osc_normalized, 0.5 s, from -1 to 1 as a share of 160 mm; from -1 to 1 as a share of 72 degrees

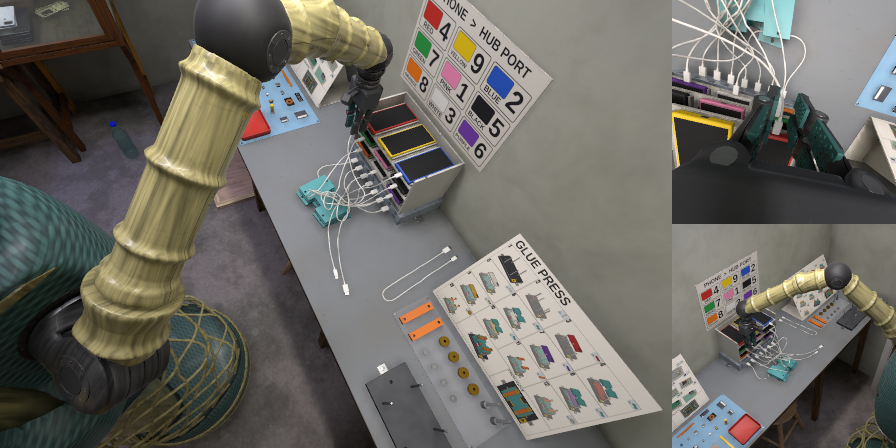R 869 -169 213, -4 2 -100, 46 89 0, 21. Base. Camera 191 -501 943, 44 21 -87, 59 -80 10

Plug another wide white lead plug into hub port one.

[-0.477, -0.460, 0.187, -0.006, -0.012, 0.014, 0.62, 0.000, 0.000, 0.000]
